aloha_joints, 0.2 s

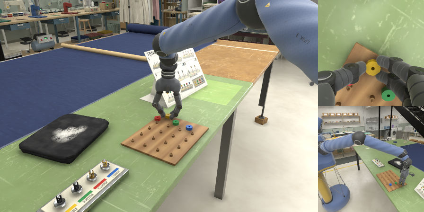R joints -54 125 3 55 -49 47 -104, 688 -986 884, 0 0 -100, -96 -27 0, 16, tips 0 -19 176, 15 19 178, -15 20 178. Torso joints 617. Base. Camera 358 16 1422, 31 -85 -43, -94 -35 0
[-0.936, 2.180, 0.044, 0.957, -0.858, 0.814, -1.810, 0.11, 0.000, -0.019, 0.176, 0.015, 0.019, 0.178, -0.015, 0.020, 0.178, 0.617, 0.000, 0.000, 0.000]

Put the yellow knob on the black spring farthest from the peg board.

[-0.901, 2.191, 0.019, 0.969, -0.868, 0.821, -1.829, 0.01, 0.000, -0.011, 0.173, 0.015, 0.013, 0.176, -0.015, 0.013, 0.176, 0.617, 0.000, 0.000, 0.000]
